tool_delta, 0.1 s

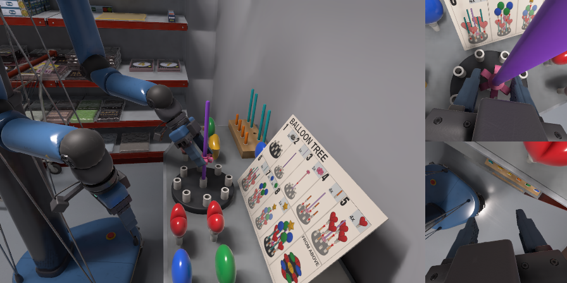R -192 500 443, 14 98 17, 76 0 -65, 63. L 1 474 664, 61 75 -23, -35 0 -94, 50. Base. Camera 622, 3 53 85, 100 -6 0

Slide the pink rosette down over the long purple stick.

R500500500 L478500525500500500499 B500500500
